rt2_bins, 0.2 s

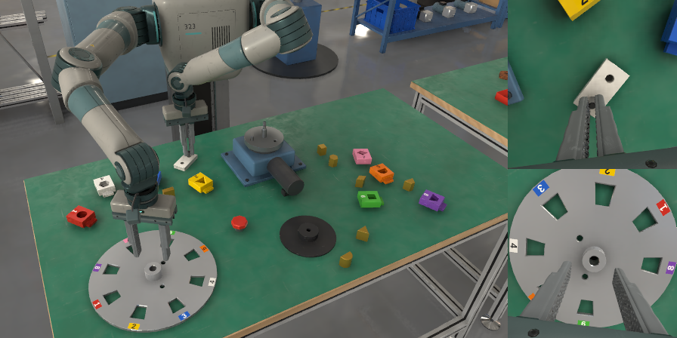R 791 -293 905, -1 0 -100, -42 -91 0, 58. L 345 -125 855, 0 0 -100, 5 -100 0, 9. Base. Camera 1550 -297 1717, -75 25 -61, 29 96 2

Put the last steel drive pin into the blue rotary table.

0 128 128 128 128 128 128 139 128 128 129 128 128 128 255 128 128 128
